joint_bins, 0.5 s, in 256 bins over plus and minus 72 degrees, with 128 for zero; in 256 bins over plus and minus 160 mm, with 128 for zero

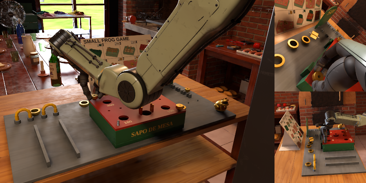R joints -33 30 77 -39 -108 86, 631 208 114, 0 0 -100, 41 -91 0, 20, tips 19 35 148, 31 74 150, 8 74 150, -14 51 67. Torso joints 830. Base. Camera -285 308 522, 88 -27 -39, -28 -96 3

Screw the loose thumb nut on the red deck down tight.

134 109 158 144 159 64 56 127 121 129 128 133 129 128 133 129 128 128 128 128 128 128 128
